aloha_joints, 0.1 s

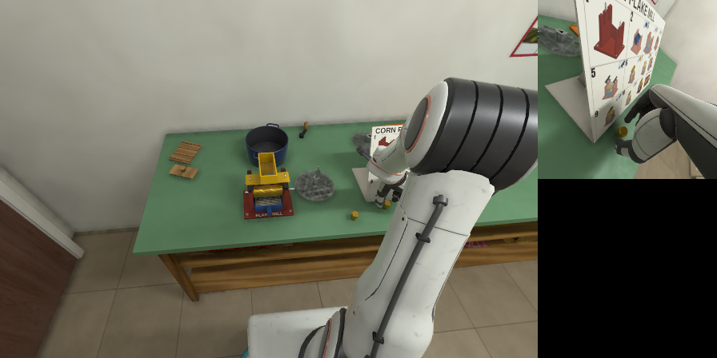R joints 27 22 120 -78 32 100, 525 -324 44, 0 0 -100, 29 -96 0, 25, tips 21 34 177, 22 99 178, 9 62 106, -14 57 94, -31 55 85. Torso joints 502. Base. Head -5 48. Camera 20 148 767, 67 -6 -74, -9 -100 0
[0.464, 0.383, 2.099, -1.366, 0.557, 1.740, 0.18, 0.021, 0.034, 0.177, 0.022, 0.099, 0.178, 0.009, 0.062, 0.106, -0.014, 0.057, 0.094, -0.031, 0.055, 0.085, 0.502, 0.000, 0.000, 0.000, -0.087, 0.838]

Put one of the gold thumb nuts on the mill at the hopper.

[0.465, 0.399, 2.098, -1.391, 0.551, 1.770, 0.09, 0.021, 0.045, 0.177, 0.022, 0.089, 0.178, 0.009, 0.062, 0.106, -0.014, 0.057, 0.094, -0.030, 0.056, 0.085, 0.502, 0.000, 0.000, 0.000, -0.087, 0.838]
